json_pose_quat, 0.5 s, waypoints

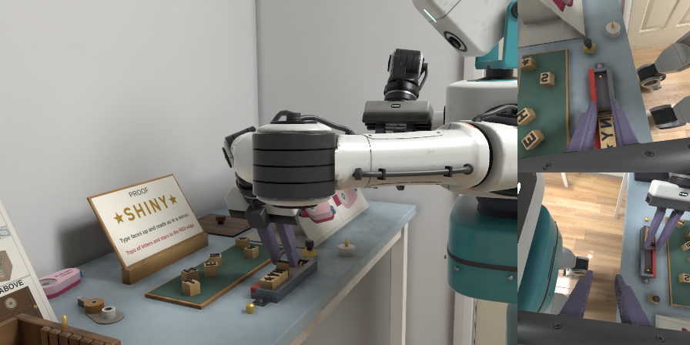R 260 -48 179, 4 50 -87, 100 -8 0, 40. L 422 91 53, -4 -51 -86, -100 8 0, 25. Base. Camera 65 996 391, 40 -90 -18, -91 -40 -3
{"right": {"position": [0.260, -0.048, 0.179], "rotation": [0.176, -0.711, -0.654, -0.190], "gripper": 0.040}, "left": {"position": [0.422, 0.091, 0.053], "rotation": [0.195, 0.655, -0.707, 0.182], "gripper": 0.025}, "base": [0.000, 0.000, 0.000]}

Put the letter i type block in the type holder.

{"left": {"position": [0.422, 0.093, 0.040], "gripper": 0.000}}
